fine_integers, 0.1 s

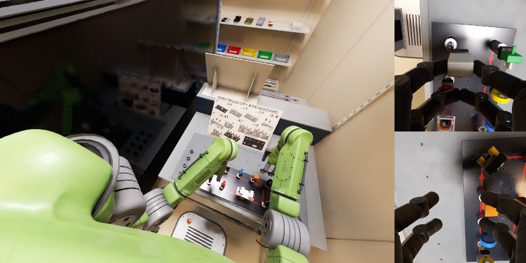R 490 -197 171, 0 0 -100, -100 2 0, 47, tips 19 -32 147, 18 31 147, -18 31 146, -18 -31 147. L 356 34 164, 2 1 -100, 100 6 2, 22, tips 18 19 146, 18 -19 146, -18 -5 142, -18 5 142. Base. Camera 100 29 819, 56 24 -79, 39 -92 0
49006,-19723,17080,-21946,22458,57,4722,1851,-3187,14663,1842,3135,14666,-1842,3144,14643,-1842,-3123,14660,35595,3425,16376,21510,22762,347,2166,1833,1857,14617,1842,-1909,14607,-1842,-537,14165,-1842,533,14159,0,0,0

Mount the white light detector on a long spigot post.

49035,-19718,17060,-21941,22453,58,4745,1851,-3172,14661,1842,3229,14660,-1842,3177,14634,-1842,-3141,14660,33875,3491,14142,22164,22258,234,723,1835,-258,13728,1842,1086,13224,-1842,934,13403,-1842,-933,13398,2,17,4
